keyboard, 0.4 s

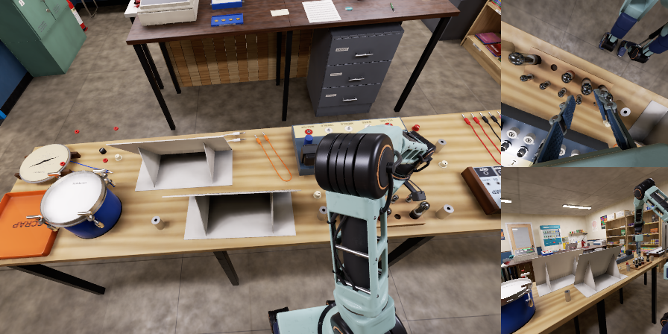R 370 796 403, 1 100 2, -74 2 -68, 45. Base. Camera 945, -5 82 57, 100 6 0

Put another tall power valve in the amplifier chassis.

> f1 s4
